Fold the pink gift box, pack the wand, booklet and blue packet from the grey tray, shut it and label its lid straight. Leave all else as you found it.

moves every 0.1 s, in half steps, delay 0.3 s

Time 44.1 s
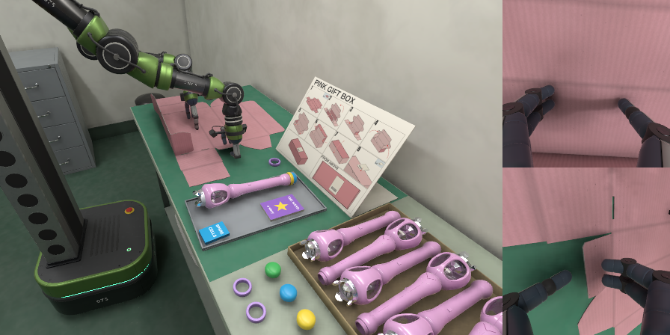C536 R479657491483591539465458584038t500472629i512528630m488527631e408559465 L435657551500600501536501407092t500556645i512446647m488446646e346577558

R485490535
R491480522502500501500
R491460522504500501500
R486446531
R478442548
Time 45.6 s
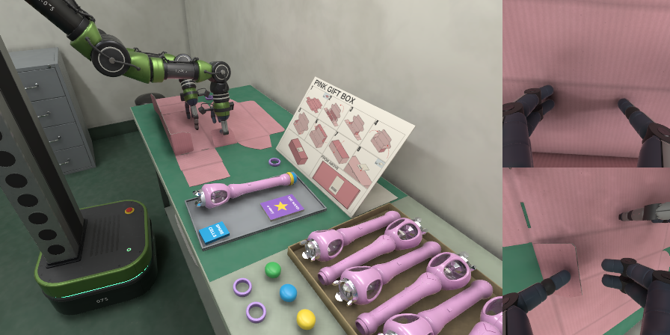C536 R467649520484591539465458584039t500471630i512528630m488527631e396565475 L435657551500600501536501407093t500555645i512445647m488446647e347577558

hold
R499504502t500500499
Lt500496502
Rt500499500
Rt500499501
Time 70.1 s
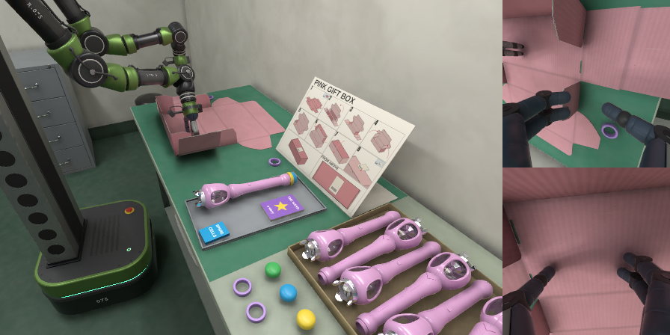C536 R441657517501600501462500593094t500445645i512561646m488552645e375574476 L419636604516591462465541584039t500529630i512472630m488472631e341578569

Rt500503501i500496501 L426576569487500496500
L446598550490500497500
Rm500499501 L471604526
L488592511
L497560501
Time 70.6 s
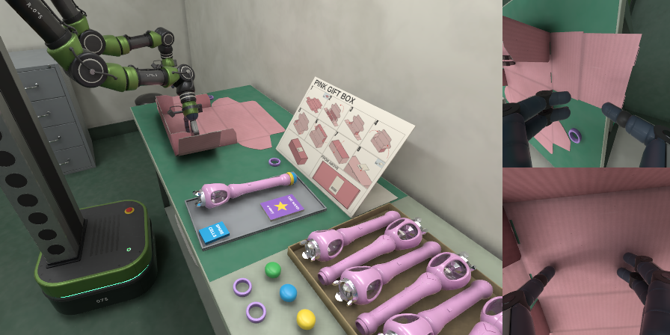C536 R441657517501600501462500593094t500445645i512560646m488552645e375574476 L400645622521585451467553578039t500529630i512472630m488472631e334578574

hold
Ri500497501
L501502498
hold
hold
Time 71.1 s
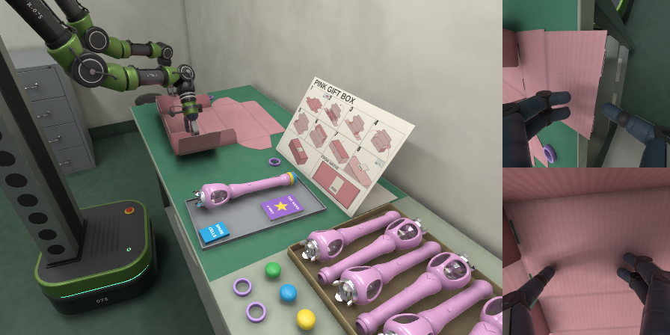C536 R441657517501600501462500593094t500445645i512560646m488552645e375574476 L396661625521583449468555577039t500529630i512472630m488472631e336577579

hold
hold
L503498499
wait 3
L504500487
L507498477
L508494475
L507488483
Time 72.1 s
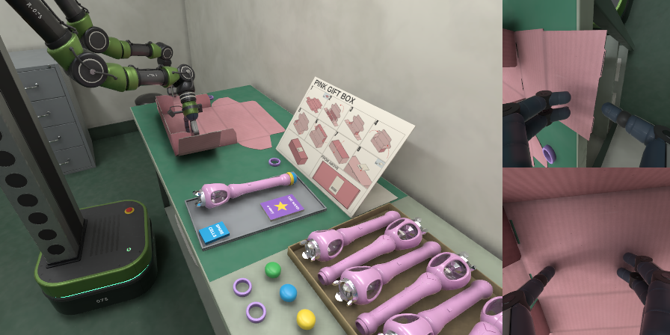C536 R441657517501600501462500593094t500445645i512560646m488552645e375574476 L396662625521584450467555577039t500529630i512472630m488472631e336577579

L504476487
L507464483502502501500
L514460469504502501500
L520458452508500502500
L516440436508500502500
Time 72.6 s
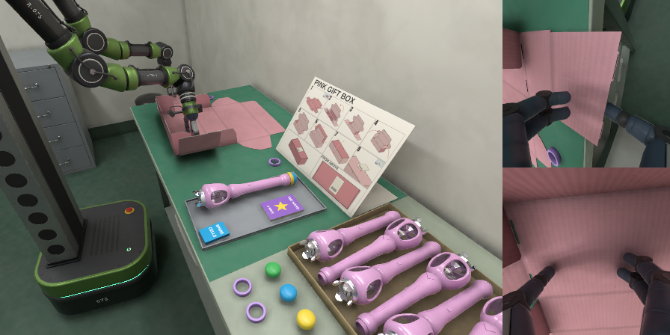C536 R441657517501600501462500593094t500445645i512560646m488552645e375574476 L397660622521584450467554577039t500529630i512472630m488472631e335578576

L510414428
L507394425
L510386421497500501500
L516386417494500500500
L524388413492500499500
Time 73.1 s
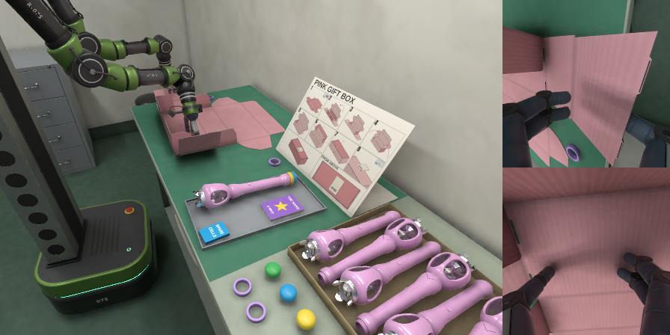C536 R441657517501600501462500593094t500445645i512560646m488552645e375574476 L399649613520586454467551580039t500529630i512472630m488472631e330580568

L530400405490500497500
L539410397490502497500t500500499
L546426389490502497500
L550440384490502497500
L552466378492500498500
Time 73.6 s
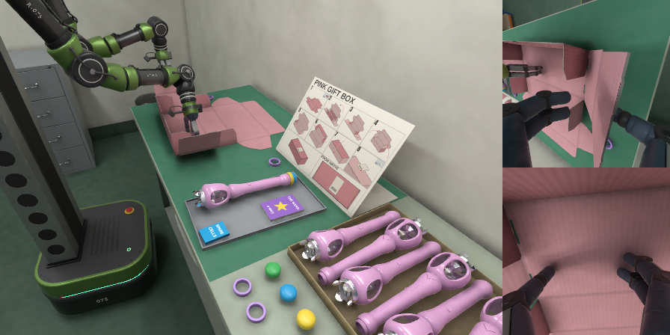C536 R441657517501600501462500593094t500445645i512560646m488552645e375574476 L402627596521585452467552579039t500529630i512472630m488472631e326581562

L553494374492500498500t500499500
L553530380490500497500
L547554393489500496500
L533550424
L517532459492500498500
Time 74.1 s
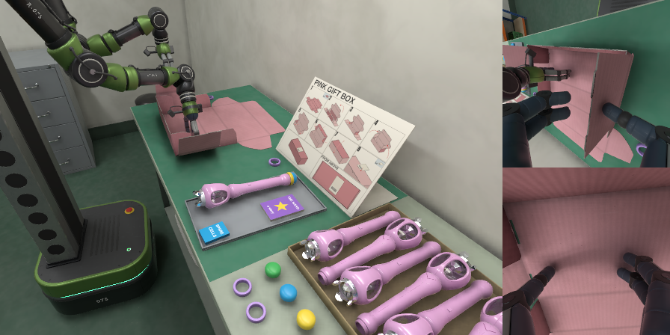C536 R441657517501600501462500593094t500445645i512560646m488552645e375574476 L411616576522583448469556576040t500529629i512472630m488472631e327581559

L507512483496500499500
hold
Lt500500501
hold
L495486515498500499500
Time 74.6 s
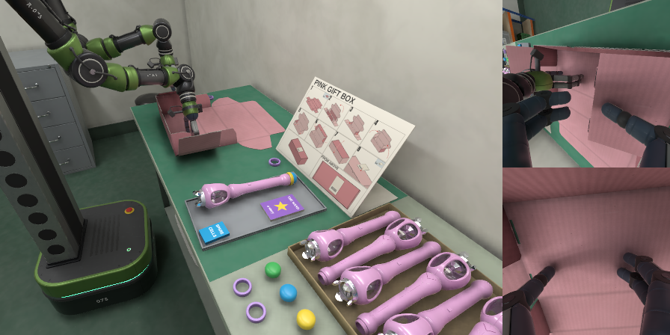C536 R441657517501600501462500593094t500445645i512560646m488552645e375574476 L418623559524579443470561573039t500528629i512472630m488472631e327581558

L484458543496500499500
L471432572497500497500
L463420589501500496500
L466426598509500497500
L479438605522500497500
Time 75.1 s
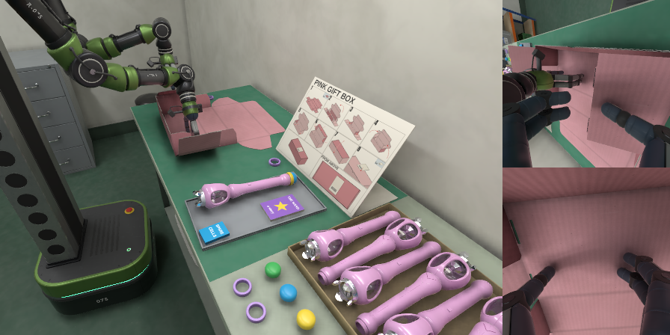C536 R441657517501600501462500593094t500445645i512561646m488552645e375574476 L417621561524578443470562572038t500528630i512472630m488472631e327581558

L512460600526502504500t500498499i500501500m500501500
L559488586525500514500t500496498i500503499m500503499
L598514569522500522500t500492496i500505498m500505498
L618530557525498521500t500499500i500501500m500501500
L618546546526498517500t500496499i500503499m500503499
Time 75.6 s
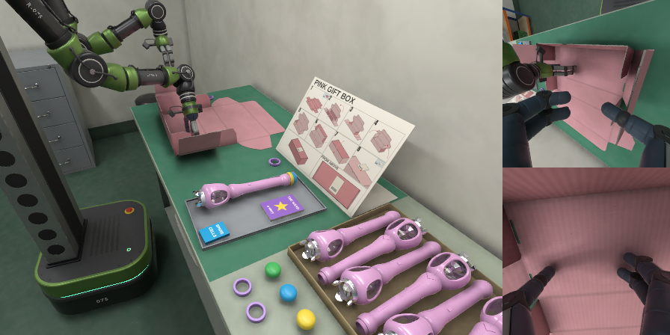C536 R441657517501600501462500593094t500445645i512561646m488552645e375574476 L411607580526582449471557577038t500528630i512472630m488472631e329581561

L606566536525500514500t500501502i500500501m500500501
L586590525523500514500t500496499i500503500m500503500
L567610515521502513500t500500501i500500501m500500501
L548624507520502511500t500496498i500503499m500503499
L535632501517500507500t500500502i500502501m500502501
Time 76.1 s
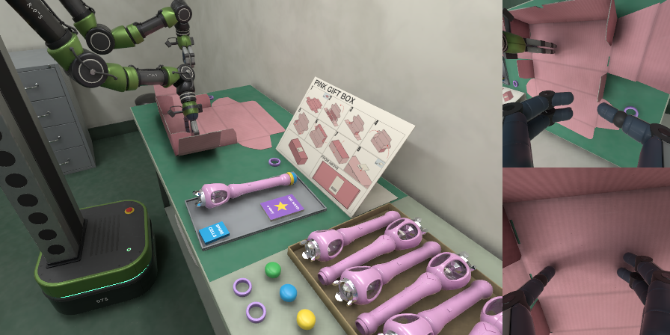C536 R441657517501600501462500593094t500445645i512561646m488552645e375574476 L432614593515592463465540584029t500522628i512476629m488476630e351574569

L525630500511500506500t500498502i500504501m500504501
L515618499t500499500i500501500m500502500
L506592500t500499500i500503500m500503500
L501556498503500499500
Lm500501500
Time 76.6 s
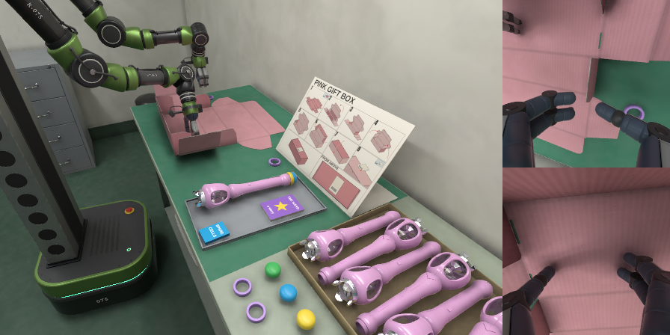C536 R441657517501600501462500593094t500445645i512561646m488552645e375574476 L442637595507596473463527589024t500521629i512479630m488479631e363568569

hold
Lt500496500i500505500m500505500
hold
Lt500496500i500505500m500505500
Lt500496500i500505500m500505500
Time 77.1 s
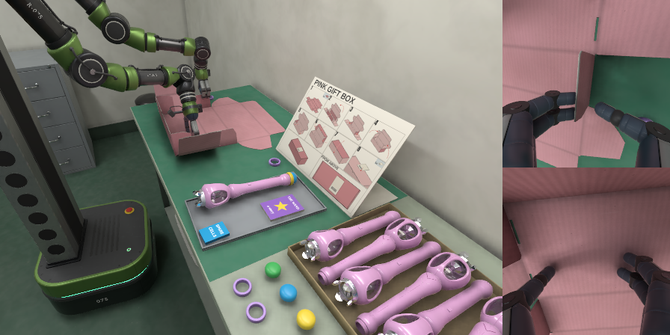C536 R441657517501600501462500593094t500445645i512561646m488552645e375574476 L443649595507597475463526589021t500520629i512482630m488481630e367565570

Lt500496500i500505500m500505500
Lt500496500i500505500m500505500
Lt500496500i500505500m500505500
Lt500496500i500505500m500505500
Lt500496500i500505500m500505500
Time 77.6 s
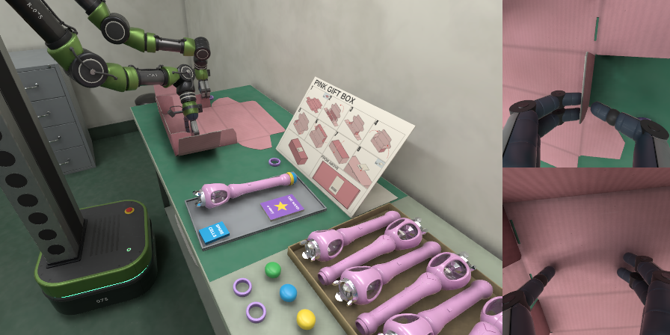C536 R441657517501600501462500593094t500445645i512561646m488552645e375574476 L443649595507597475463526589008t500514629i512489630m488489631e367565570

Lt500501500i500501500m500501500
Lt500495496i500503497m500503497
Lt500490493i500507495m500507495
Lt500486490i500510493m500510493
Li500509494
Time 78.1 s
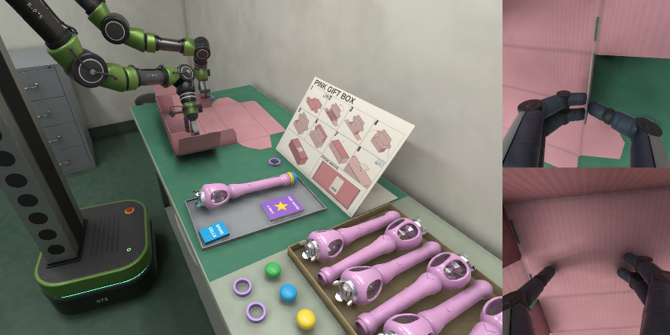C536 R441657517501600501462500593094t500445645i512561646m488552645e375574476 L443649595507597475463526589000t500510630i512494631m488494631e367565570

Lt500488492i500510494m500510494
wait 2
L496492499501498498500
L492486498501498496500
L485480495504498495500
L480476491504498493500
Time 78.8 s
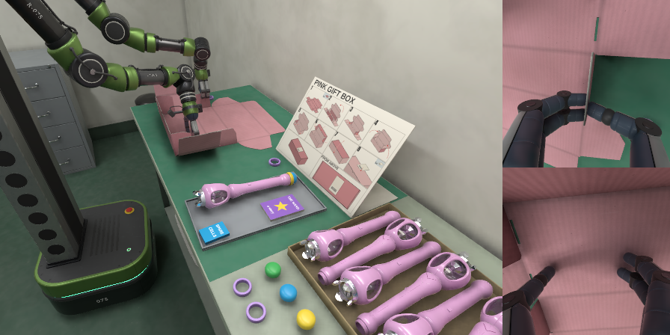C536 R441657517501600501462500593094t500445645i512561646m488552645e375574476 L442649595507597475463526589000t500508628i512495630m488494630e367565570

L473474485505496491500
L467474479506496489500
L460474475506496487500
L454478473506496487500
L450484472504496487500
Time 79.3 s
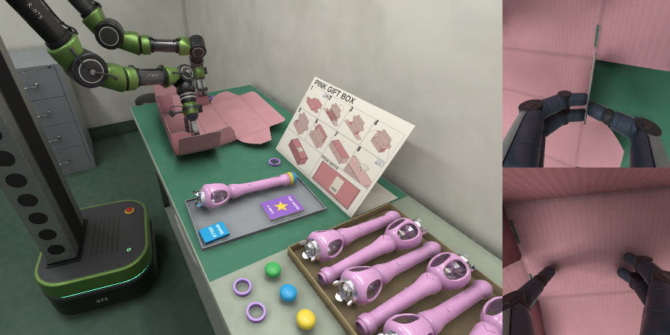C536 R441657517500600500462500593094t500445645i512561646m488553645e375574476 L440646594511597477463526589000t500508628i512495630m488494629e359570567

L448490471504496487500
L447498468504496487500
L445506468506496487500
L443514469506496489500
L442522471506496489500
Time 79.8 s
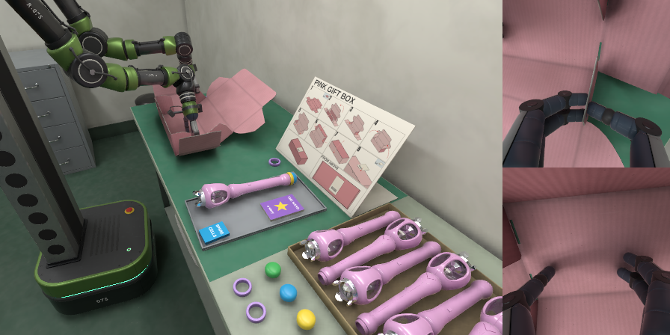C536 R441657517500600500461500592094t500445645i512561646m488553645e375574476 L432642590522596482463526589000t500508628i512495630m488494629e343578562

L445528474504494489500t500489493i500510492m500510496
L447534477504496489500
L452536478504496489500
L460534481503496490500t500491496i500511491
L473528487
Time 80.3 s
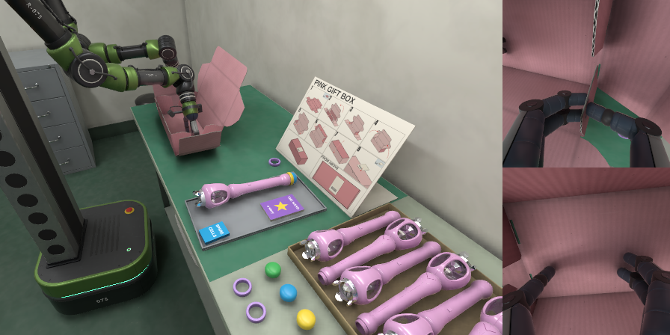C536 R441657517501600501461500592094t500445645i512561646m488553645e375574476 L422643584532594487463525589000t500507626i512495631m488494629e327581557

L485520493501498498500
hold
hold
Li500512490
hold
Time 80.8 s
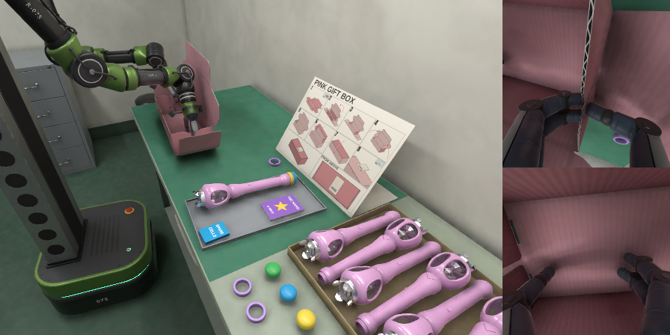C536 R441657517501600501461500592094t500445645i512561646m488553645e375574476 L415647582539591490463526589000t500507626i512495631m488493629e316582555

R496504492t500509501i500492502m500491502 L499510497
R496460492t500519500i500484502m500484501 L499512497
R495416488501500503500t500530498i500475502m500475500 L499514497
R497374482506500502500t500534493i500472498m500472496
R495360471513500506500t500526493i500476497m500478493 Lt500492497i500513489
R495364456518500508500t500484500i500504497m500512499
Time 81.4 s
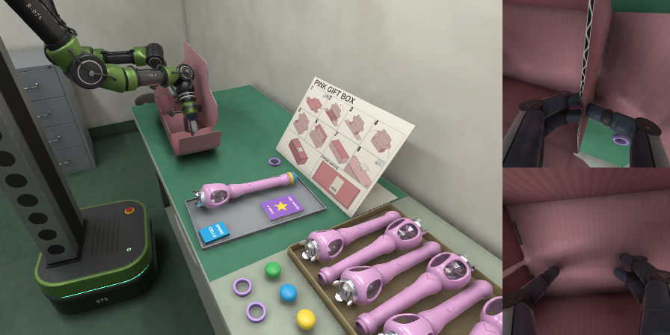C536 R440655516500600500461500592073t500457645i512551647m488543647e374575475 L415647581539591490463525589000t500506626i512494631m488493629e315582555

R496402461m500519501
R498446474509500505500t500476502i500513499
hold
hold
R498498499 Lt500493498i500513488
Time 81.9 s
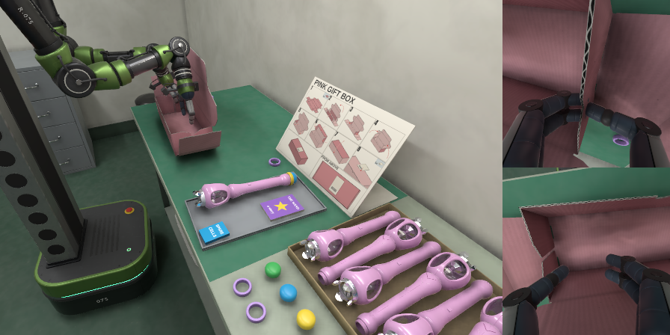C536 R440630510497600509461490592058t500462643i512539645m488537644e369578467 L415648581539591490463526589000t500506626i512494631m488493629e315582555

hold
L500500500500500500500
hold
hold
hold
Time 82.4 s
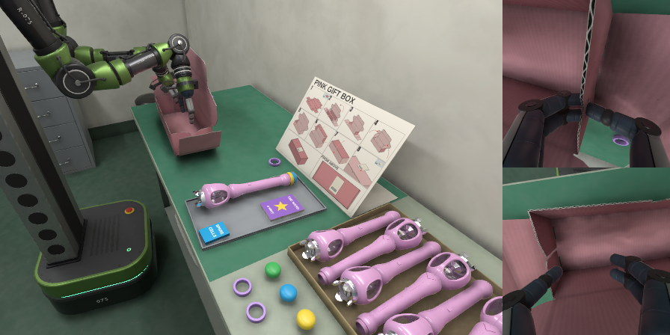C536 R440629510496599510462489592068t500457643i512542644m488542644e369578466 L415648581539591490463525589000t500506626i512494631m488493629e315582555

hold
R497488495502500501500 L492514498497500503500
R499476485506500502500t500504495i500496495m500496495 L490520497t500493498i500514487m500511494
R510454455517500507500t500504500i500497500m500497500 L490520497
R522438423529500514500t500512498i500492499m500492499
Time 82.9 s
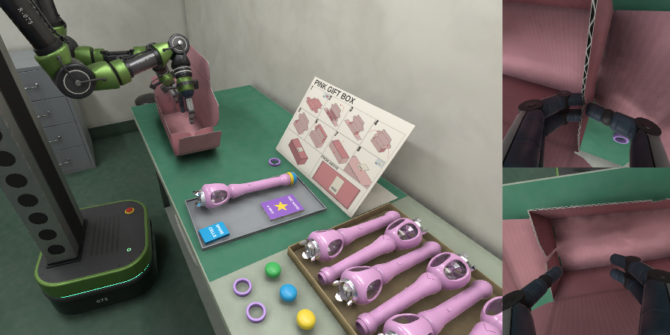C536 R440629510496599510462489592068t500457643i512542644m488542644e368578466 L415647582540591491463525589000t500507627i512495630m488494630e315582555

R537432396541500517500t500504493i500496493m500496493
R547438380546500519500t500501493i500494488m500498493 L495516496
R551450372548500520500t500499493i500500493m500500493
R555460368550500520500t500502494i500498495m500498494
R556472365552500521500t500504495i500497497m500496495
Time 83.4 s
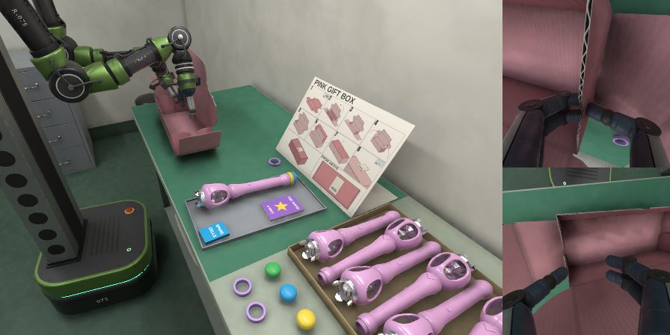C536 R443619498489596526463471588051t500466637i512534639m488534639e368579461 L415648581540591490463526589000t500507626i512495630m488493629e315582555

R556484365552500521500t500504497m500496496
R556502365550500520500t500504499i500497499m500496499
R555522368545500518500t500506498i500497499m500496499 Lt500494499i500514486
R550550377535500515500t500502500i500498500m500498500
R545572391526500510500t500504499i500496499m500497499
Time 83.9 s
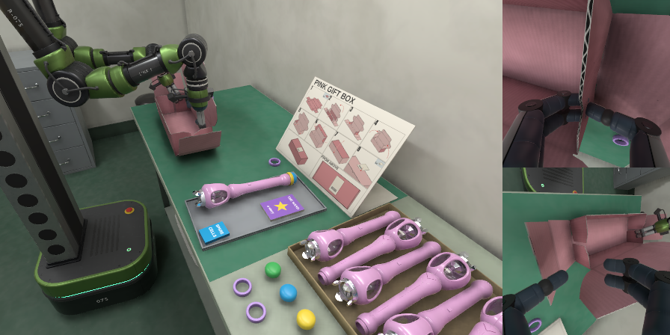C536 R454612472476578558470437572044t500468629i512530631m488530630e377578451 L415648581540591490463526589000t500507626i512495630m488493629e315582555

R534596412518500508500t500499501i500500501m500500501
R524614438513502504500
R508626475508502502500m500501501
R494626506i500501500
R489592520
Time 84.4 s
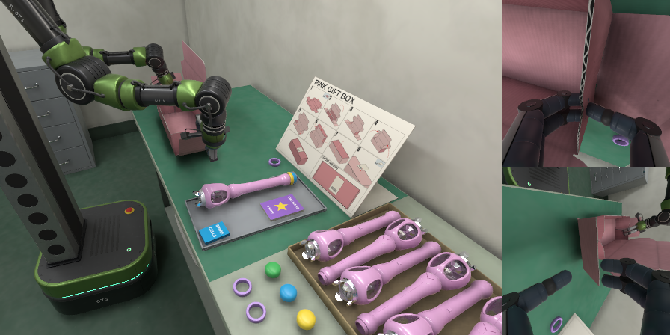C536 R464624450468559574477419555037t500472629i512527630m488527630e392571439 L415648581540591490463526589000t500507626i512495630m488494629e315582555

R490552518
Lt500495500i500515486
R497504503498500499500
hold
hold
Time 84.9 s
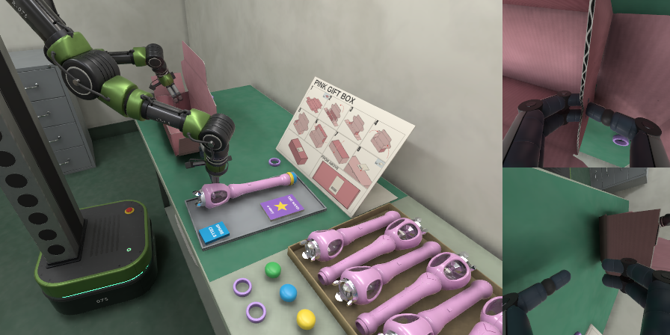C536 R463643449468557576478418552039t500471629i512528631m488528631e399566436 L415648581540591490463526589000t500507626i512495630m488494629e315582555

hold
R482490543
R465480583
R450468618
R444456629
R444450629
R444450629500500500500
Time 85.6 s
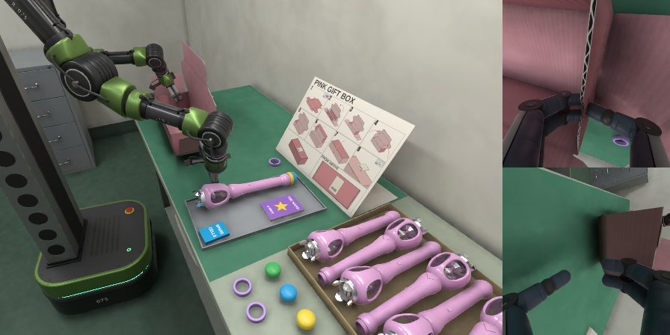C536 R462643454468557575478418553039t500471629i512528631m488528631e395569439 L415648581540591490463526589000t500507626i512495630m488494629e315582555

R442464628498500499500 Lt500495501i500515485
R442484628497500497500
R449506614491500495500
R460522592485500493500
R473528559474500490500
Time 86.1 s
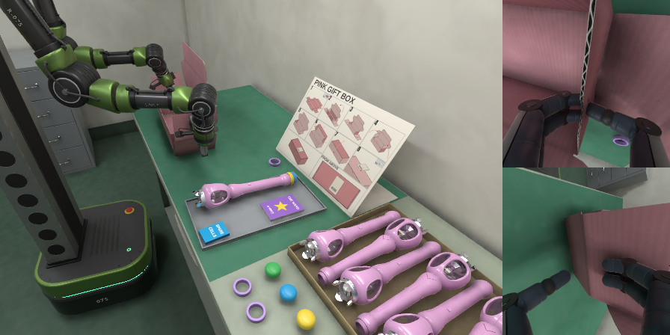C536 R451634480469559575477419554039t500471629i512528631m488528631e379577449 L415648581540591490463526589000t500507626i512495630m488494629e315582555

R485526535465500485500 L494516498499502504500
R490524518458500480500m500501500
R494524511454500479500
R495522509457500482500
R496520505466500487500
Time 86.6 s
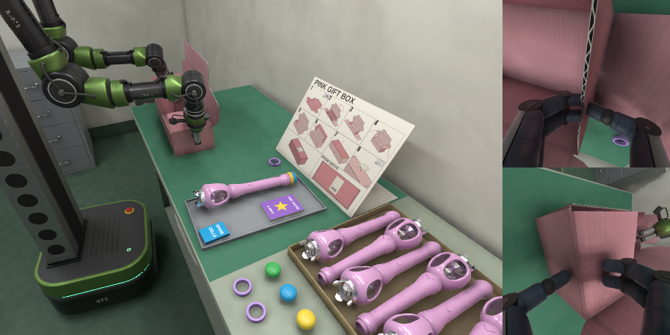C536 R444637497472569566473428564039t500471629i512528631m488527630e370579454 L415648581540591490463526589000t500507627i512495630m488494629e315582555

R497514503480500491500
Ri500499500
hold
hold
hold
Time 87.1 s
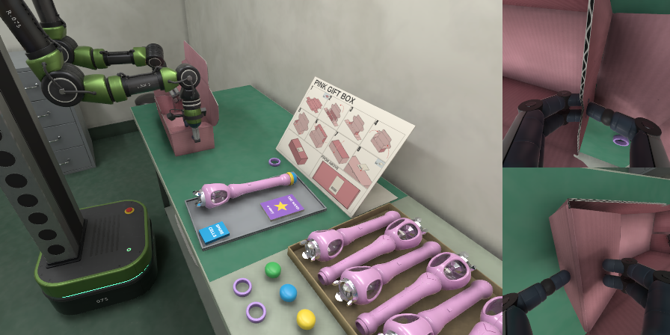C536 R443642498481587546466450580040t500471629i512528630m488528630e367580456 L415648581539591490463525589000t500507627i512495629m488494629e315582555

R499508502490500497500 Lt500496501i500513488m500508497
R499516504482500492500 Lt500497501i500512490
R499526504472500489500 Li500510491m500507498
R497532503469500486500 Lt500498501i500510492
R497538503467500485500i500499501 Li500509492m500506498
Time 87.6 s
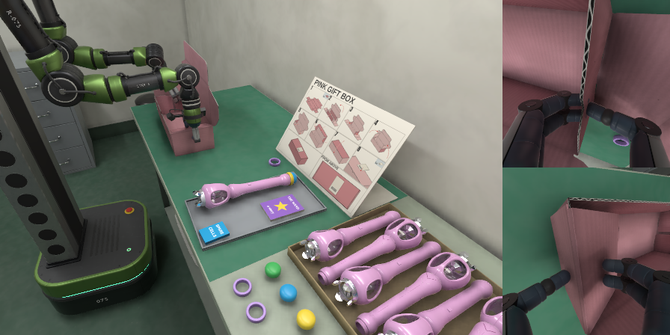C536 R443642498482588544466452581040t500471629i512528630m488528630e367580457 L415648581539591490463525589000t500507627i512495630m488494629e315582555

R497540503467500485500 L494514498i500509493
R497542501469500486500t500503499i500498500m500498500 L494512498497500503500t500499501
R500538500473500487500t500506498i500496498m500496499 L494508498i500508493
R501530496478500491500t500508497i500495498m500495499 L496504499i500508494
R502522494483500493500 L496502499499500504500
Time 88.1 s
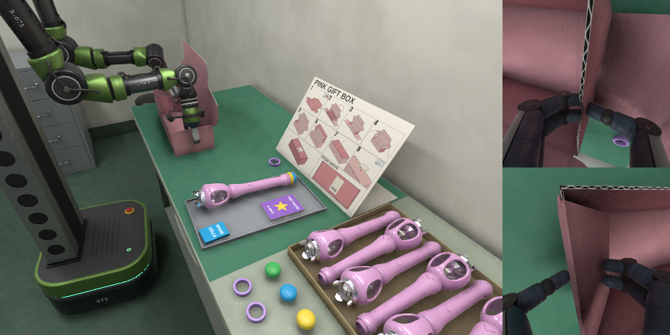C536 R443649498490596525463473589040t500471629i512528631m488528630e367580460 L415648581539592490463526589000t500507627i512494630m488494630e315582555

R502518494487500494500t500506498i500496499m500496499 L496498499499502504500
R501516492489500494500t500504500i500496500m500496499 L498498499499502504500m500505498
R501512490489500494500i500496499m500496499 L498498499
R501510490489500496500t500503501i500496500m500496500 Lt500497500i500507494
R503506490490500497500t500503500i500496500m500496500 Lm500505497
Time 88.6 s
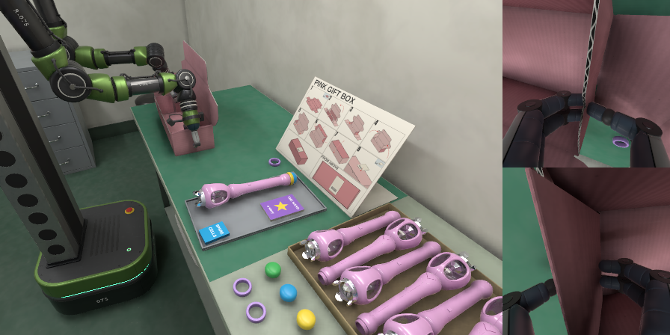C536 R444655497496599510462490592029t500478627i512523629m488523629e368579462 L414647581538592489463526589000t500508628i512494630m488494630e316582555

R504504489492500498500t500504499
R504502489493500496500t500504499i500497500m500497500
R504500489t500504499i500497500m500497500
R503498490i500496500m500496500
R502498492498500499500t500503500
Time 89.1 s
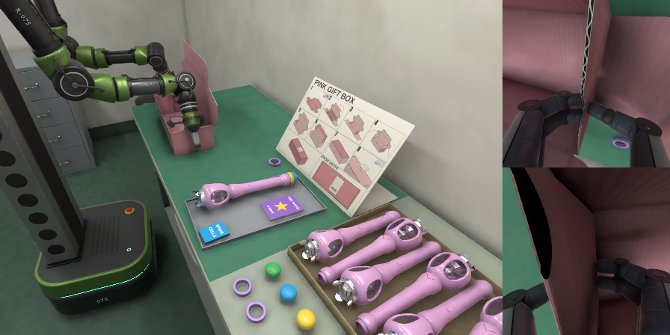C536 R445657495499600502461497592019t500482627i512519629m488519629e369579463 L414647581536592489463526589000t500509629i512495629m488494631e316582555

R502498494i500496500m500496500
Rt500503499i500496499m500496499
R499498497t500503499i500496499m500496499
Rt500503499i500496499m500496499 Li500506496m500506496
hold
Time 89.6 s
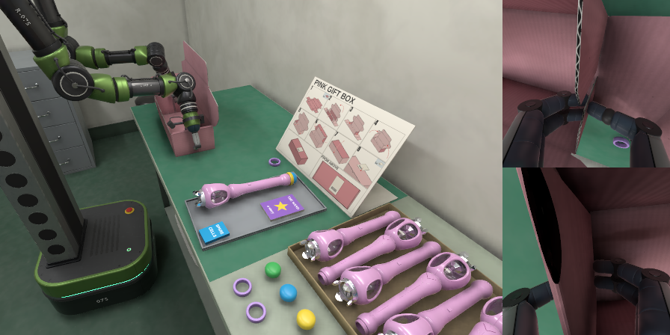C536 R445657493500600500461500592013t500486627i512516629m488516629e369579463 L414647581536592489463526589000t500509629i512495629m488493631e316582555

Rt500503500i500496499
Rm500497499
Rt500503499m500496499
Rt500504499i500496499
hold
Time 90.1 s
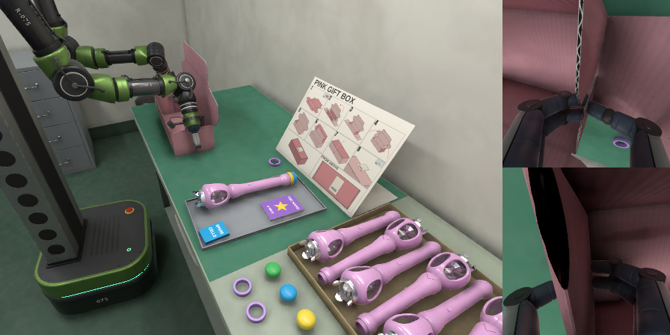C536 R445657493500600500461500592008t500488627i512513629m488513629e369579463 L414647581536592489463526589000t500509629i512495629m488493631e316582555

R498498499
Rt500504499i500496499m500496499
Ri500496498
Ri500496498m500496498
Rt500504499i500496498m500496498 Li500505497m500507496
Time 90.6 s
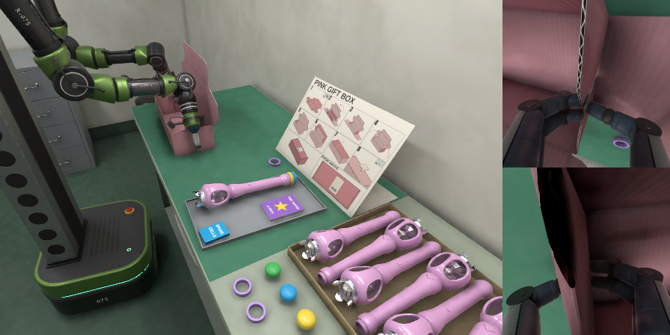C536 R445657493500600500461500592005t500489627i512512630m488512629e369579463 L414647581536592489463526589000t500509629i512495629m488493631e316582555

Ri500496498
Rm500496498
Ri500496498
R497498501496500499500t500504498
R497500501493500496500
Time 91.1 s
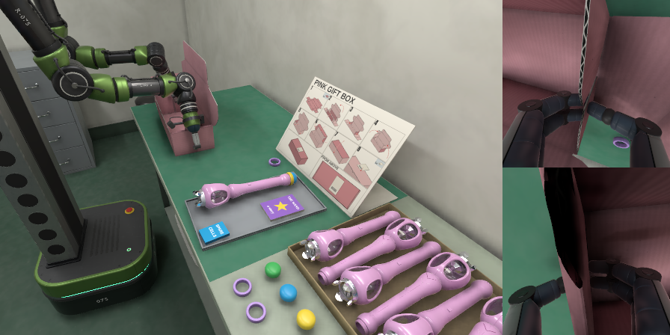C536 R445656493500600500461500592002t500491627i512510629m488510629e369579463 L414647581536592489463526589000t500509629i512495629m488494631e316582555

R497506503491500495500i500495498
R497512501
R497516501
R498520499
R498524499
R498528499
